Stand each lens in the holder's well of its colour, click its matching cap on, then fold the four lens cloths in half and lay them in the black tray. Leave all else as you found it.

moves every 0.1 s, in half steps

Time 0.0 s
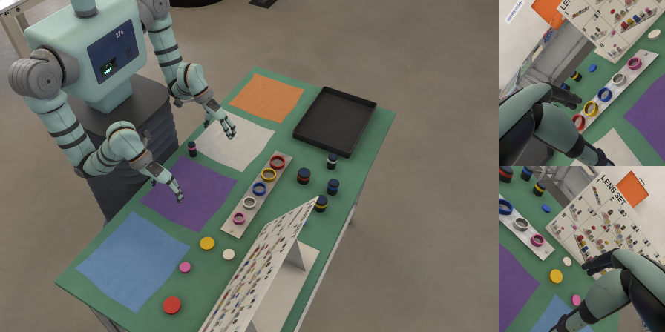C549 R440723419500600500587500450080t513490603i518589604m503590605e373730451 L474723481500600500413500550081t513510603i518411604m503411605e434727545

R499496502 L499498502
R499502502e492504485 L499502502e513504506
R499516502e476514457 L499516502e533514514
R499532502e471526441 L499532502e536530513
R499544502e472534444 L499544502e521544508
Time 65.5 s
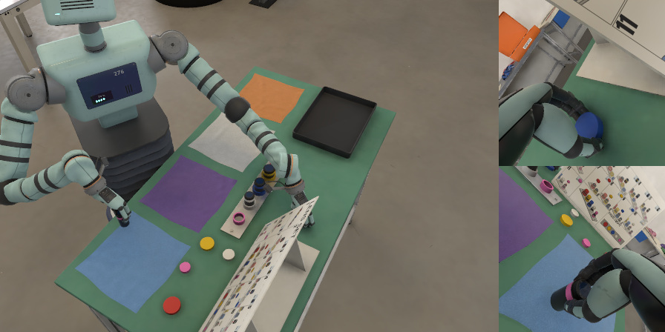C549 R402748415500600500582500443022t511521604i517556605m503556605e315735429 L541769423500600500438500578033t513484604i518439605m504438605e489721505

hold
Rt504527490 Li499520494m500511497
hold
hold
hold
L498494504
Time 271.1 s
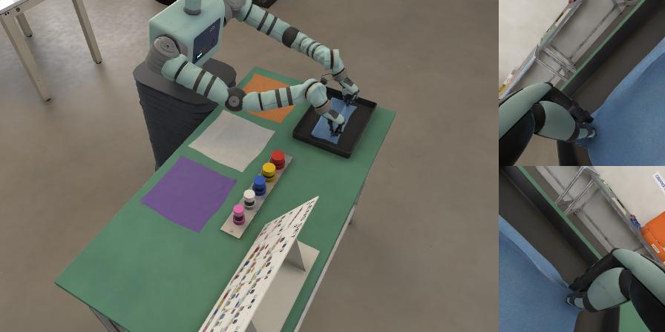C549 R583763521505600498589494454000t513530605i518542606m503541606e485730531 L603763565506600497411506546000t512468606i519458605m503460607e545733642

R487472505495500493500 L491470505495502491500
R486466506495502491500 L489466504495502491500
R486464506495502488500 L488466505494500490500
R486464506495500488500e488508483 L488466505495500488500
R486468506494500490500e490502480 L491468505495502488500
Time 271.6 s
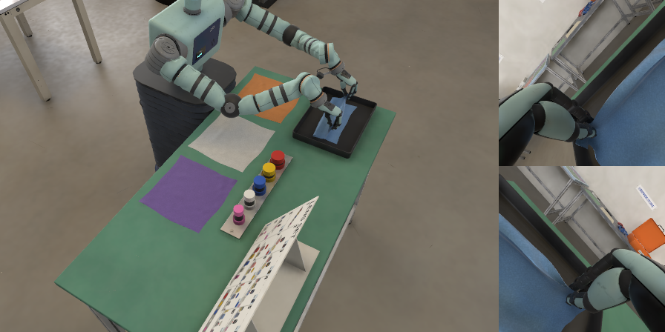C549 R580755523515599492587484454000t513530605i518542606m503541606e481735527 L601755566515599492413517546000t512468606i519458605m503460607e545734647

R488472505495502491500e493500483 L492472503495502491500
R491480505496502494500e495498487 L494480504496500494500
R494488504e499494488 L495486502497500496500
R495492502
hold
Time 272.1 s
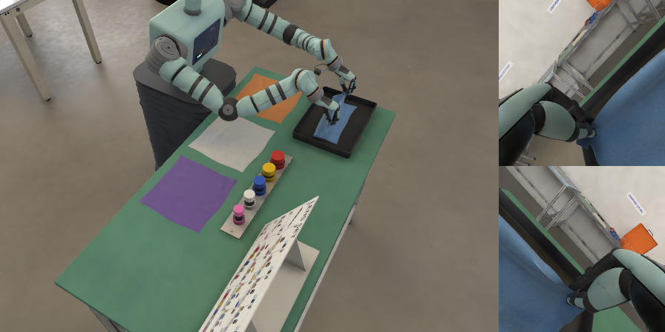C549 R578751524519598489586478453000t513530605i518542606m503541606e480736524 L600751566520597489414523546000t512468606i519458605m503460607e546734649

hold
R497496501 L497496501
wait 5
R496494500499500497500 L496494500499500497500
R490488502498500495500 L493488501498500495500
R485482504495500491500 L488480503496500494500
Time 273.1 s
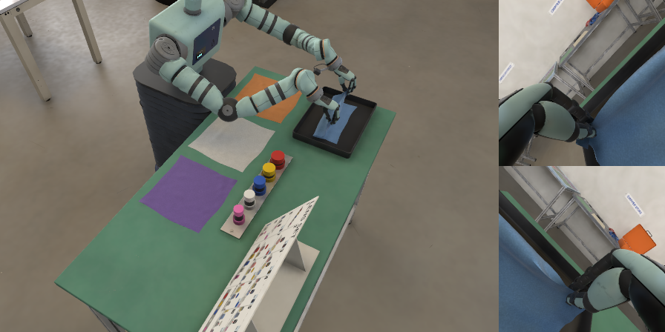C549 R578750524521597489585476454000t513530605i518542606m503541606e479736523 L600750566522597489415525546000t512468606i519458605m503460607e546735650

R480474504493500488500 L482474505494500490500
R475466506492500485500 L477466507490502484500
R472460507491500482500 L472458507489502481500
R470456507487500480500 L471454506490500480500
R469454509488502479500 L470454507488500479500e498504519
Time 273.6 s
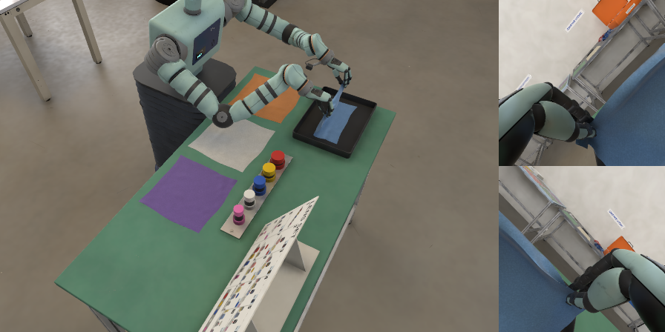C549 R572741525536591481580460457000t513530605i518542606m503541606e474742520 L594741568536591481420541544000t512468606i519458605m503460607e545737654

R468454511488502479500 L469456509488500479500
R470454512487500480500 L471456510488500479500
R472458513487500480500 L472456511488500479500
R473460514489500481500e486506487 L474458512489500481500
R477466511491500482500 L479464512490500484500
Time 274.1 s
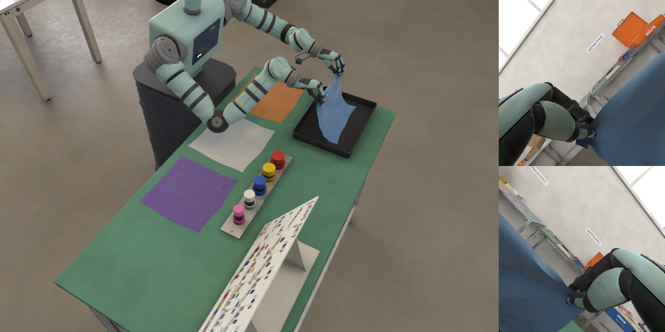C549 R565729528552580471570440461000t513530605i518542606m503541606e469746518 L588729570553580471430560538000t512468606i519458605m503460607e543739660

R482472509493500488500 L482470509493500488500
R488478507495500491500 L488478505495500491500
R491486505496500494500 L492486503496500494500
L495492502
R497496501
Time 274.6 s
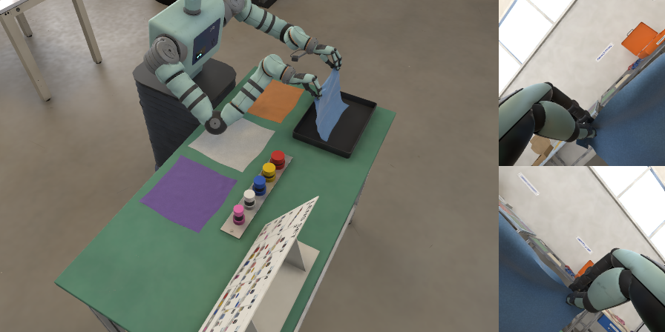C549 R562724529559574468565433464000t513530605i518542606m503541606e468746517 L585724571559574467435567535000t512468606i519458605m503460607e543740661

hold
hold
hold
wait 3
R497494501 L497494501
R496482500e499508533 L496482500501500498500e480512486
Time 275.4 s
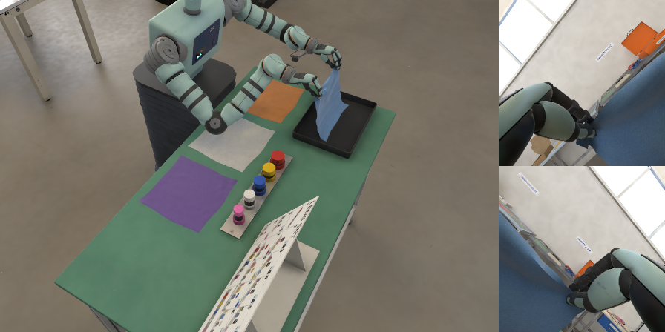C549 R562724529559574468565433464000t513530605i518542606m503541606e468746517 L585724571559574468435567536000t512468606i519458605m503460607e543740661

R495464502e495508569 L495464502e458522468
R494450504499500497500e494492581 L495448502499500497500e444514459
R495444502e496478581 L495444502e442502454
R496448500e498468572 L496448500e446490456
R499458497e495464560 L498458499e451482463
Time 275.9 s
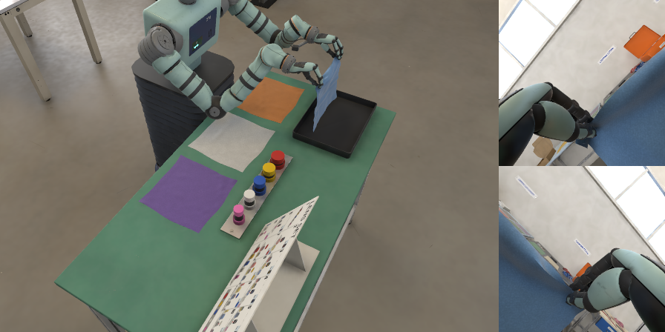C549 R562711529559574468565433464000t513530605i518542606m503541606e467744537 L585711572560573467436568536000t512468606i519458605m503460607e530742650

R501466498e494464559 L501466498e452480466
R501476498500502500500e492466558 L501474498500500500500e449482468
Re494478553 L498490499e453494468
R497500501499500502500 L496500498500500500500e473504478
hold
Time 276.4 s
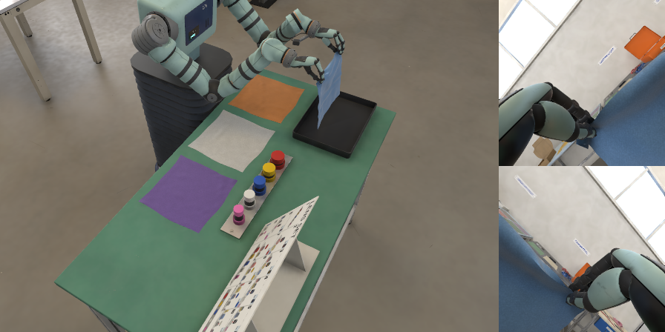C549 R562707529558574468565433464000t513530605i518542606m503541606e464737551 L585707571559574467436567536000t512468606i519458605m503460607e518740642

hold
hold
hold
hold
hold
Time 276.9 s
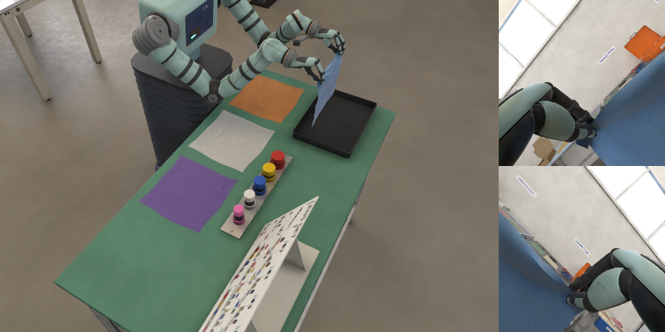C549 R562707529558575468565433464000t513530605i518542606m503541606e465737551 L585707571559574467436567536000t512468606i519458605m503460607e518740642

hold
hold
hold
hold
hold
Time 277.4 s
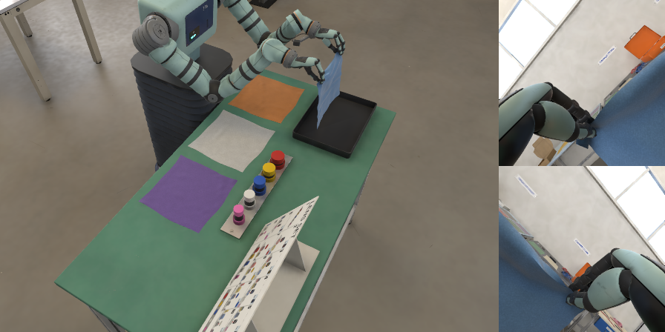C549 R562707529558575468565433464000t513530605i518542606m503541606e465737551 L585707571559574467436567536000t512468606i519458605m503460607e518740642

hold
L497496501
hold
hold
hold
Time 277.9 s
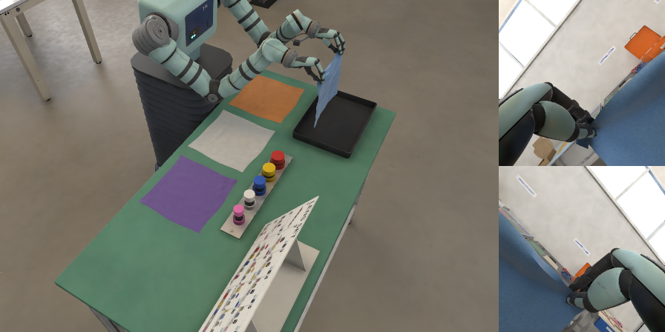C549 R562707529558575468565433464000t513530605i518542606m503541606e465737551 L585707571559574467436568536000t512468606i519458605m503460607e518740642

hold
hold
hold
hold
L497498501
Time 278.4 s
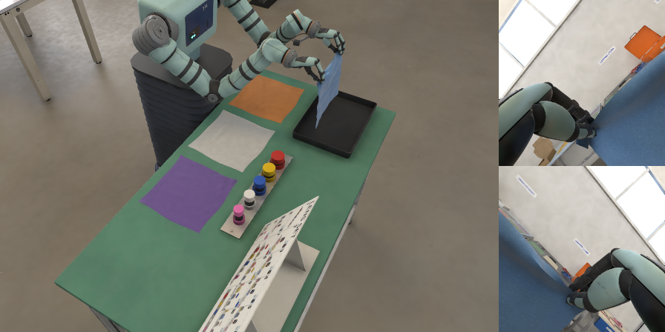C549 R562707529558575468565433464000t513530605i518542606m503541606e465737551 L585707571559574467436568536000t512468606i519458605m503460607e518740642

R497500501e498500490 L497502501
R496504500e496500485 L496506500502500501500
R495508497502500501500e494502484 L496512500501500503500
R496512498e494502481 L496516500501500503500e500504509
R498516499502500501500e494504481 L496518498e505502513
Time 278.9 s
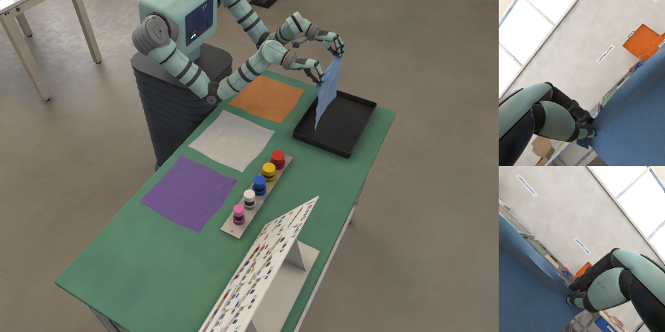C549 R562709529558575468566434464000t513530605i518542606m503541606e463738548 L585710571558575468435566536000t512468606i519458605m503460607e517741643

R499518497501500503500e494502481 L499518497502500501500e504502511
R501518498e494500479 L502518496501500503500e499502506
R504516495502500501500e494498479 L504518495
R505516494e497496479 L506518496
R507516495e500496478 L509518495502500501500
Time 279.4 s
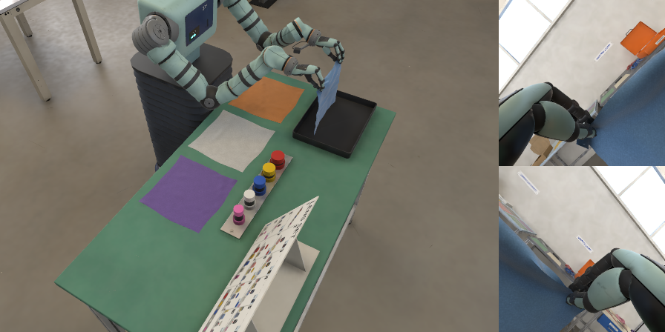C549 R563715528557576469567435463000t513530605i518542606m503541606e462738543 L586716570557576469434565537000t512468606i519458605m503460607e517741646

R510516494e500494478 L511518492
R513516491501498503500e501488471 L513516491
R514516489e503484466 L515516492
R514516489500500500500e502484463 L515516492
R516516490e504482464 L516516490
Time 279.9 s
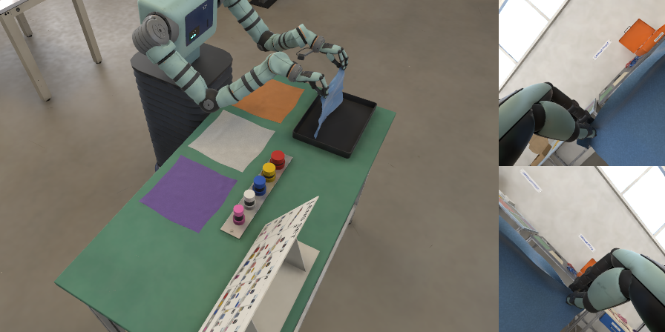C549 R568721526556577469567436463000t513530605i518542606m503541606e462735535 L591722568557576469433564537000t512468606i519458605m503460607e518741646

R516516490e505480467 L516516490
R516516490e506478470 L516516490
R516518490e505476471 L516518490
R517518488e508476475 L517518488
R517520488502500501500e510482485 L517520488499500502500
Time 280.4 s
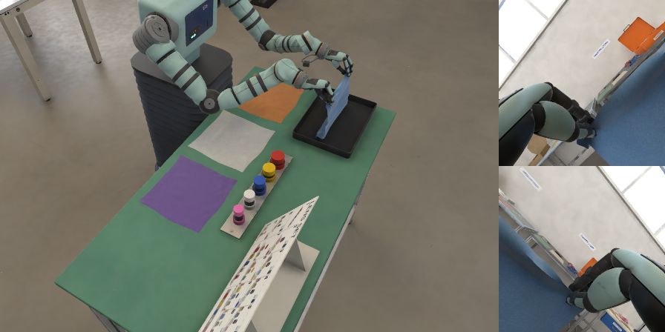C549 R573727522556577469567436463000t513530605i518542606m503541606e463730527 L596728565557576469433565537000t512468606i519458605m503460607e520739645

R517520488 L517520488
R517520488 L519518489502500501500
R518520491502498501500 L518520491
R518520491 L516522490
R517520488499500502500 L517520488499500502500
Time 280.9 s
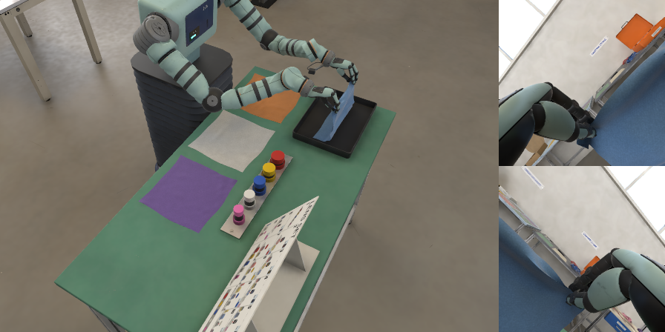C549 R579733519555578470568437462000t513530605i518542606m503541606e466727527 L602735562556577470432563538000t512468606i519458605m503460607e521737643

R517520488 L519518489
R517520488502500501500 L518520491502500501500
R516520490 L516520490
R516516490 L516518490
R513514491 L513516491
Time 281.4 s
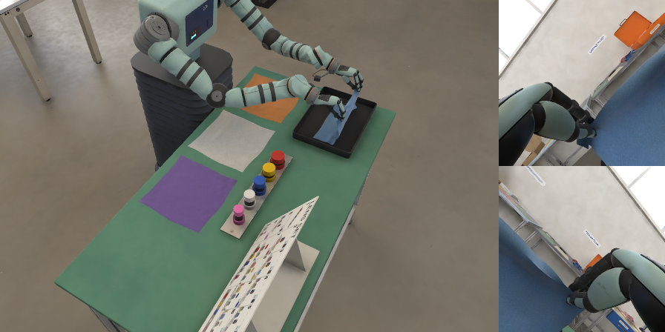C549 R584740516554579470569438462000t513530605i518542606m503541606e470723529 L607741559555578470432562538000t512468606i519458605m503460607e523734639

R510510494 L510510494499500502500
R506506496501500503500 L506506496
R503502499 L504502497
R498498499500500500500 L500498500
hold
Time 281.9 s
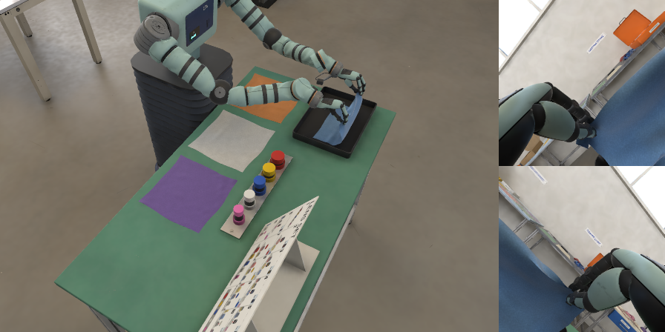C549 R587742515554579471569439462000t513530605i518542606m503541606e472721530 L610744557554579470431562538000t512468606i519458605m503460607e524733637

L497496501
R497496501
hold
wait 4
L500492500
L501488498
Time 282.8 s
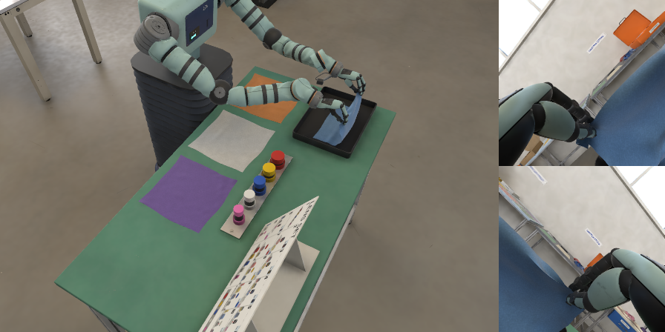C549 R587742515554579471569439462000t513530605i518542606m503541606e472721530 L610744557554579470431562538000t512468606i519458605m503460607e524732637

R499494497 L504482497
R502490496 L504480495
R504484497 L504480495
R504482497 L504482497
R502486496 L504486497
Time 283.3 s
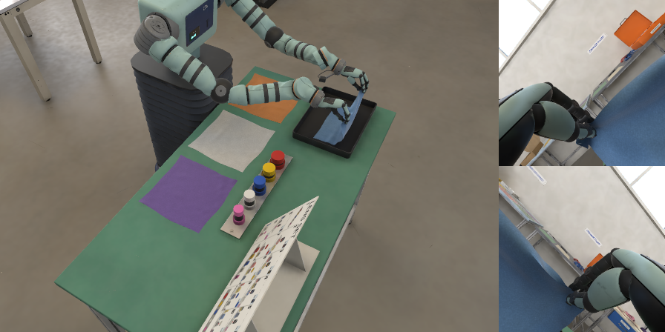C549 R588740514554579471569439462000t513530605i518542606m503541606e473719530 L612740556554579470431562538000t512468606i519458605m503460607e526730636

R502492496 L504492497
R500504496 L501504498502500501500
R498514499 L498514499
R497518501501500503500 L498518499502500501500
R496520500 L497522501
